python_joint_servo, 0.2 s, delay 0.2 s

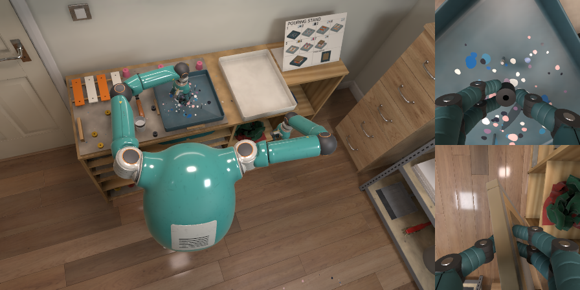R joints 107 119 -124 114 92 -51 -3, 302 -528 -14, 1 0 -100, 96 27 1, 9, tips 0 -13 144, 12 13 146, -12 12 146. L joints 108 34 -74 81 -89 89 131, 524 -4 96, 0 0 -100, 50 87 0, 14, tips 0 16 145, 12 -15 146, -12 -14 146. Torso joints 423. Base. Camera -442 97 1476, 44 -17 -88, -13 -98 13
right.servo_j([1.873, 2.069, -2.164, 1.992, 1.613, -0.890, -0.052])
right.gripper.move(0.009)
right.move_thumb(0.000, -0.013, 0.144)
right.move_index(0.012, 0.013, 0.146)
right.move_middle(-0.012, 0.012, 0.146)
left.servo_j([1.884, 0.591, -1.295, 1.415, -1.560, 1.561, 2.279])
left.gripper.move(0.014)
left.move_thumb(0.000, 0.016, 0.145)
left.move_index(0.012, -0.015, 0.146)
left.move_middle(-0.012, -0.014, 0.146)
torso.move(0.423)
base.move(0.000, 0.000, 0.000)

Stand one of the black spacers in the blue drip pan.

right.servo_j([1.873, 2.070, -2.164, 1.993, 1.610, -0.890, -0.049])
right.gripper.move(0.000)
right.move_thumb(0.000, 0.006, 0.135)
right.move_index(0.012, -0.006, 0.137)
right.move_middle(-0.012, -0.002, 0.139)
left.servo_j([1.861, 0.653, -1.292, 1.578, -1.565, 1.554, 2.377])
left.gripper.move(0.000)
left.move_thumb(0.000, 0.002, 0.139)
left.move_index(0.012, -0.005, 0.143)
left.move_middle(-0.012, -0.005, 0.143)
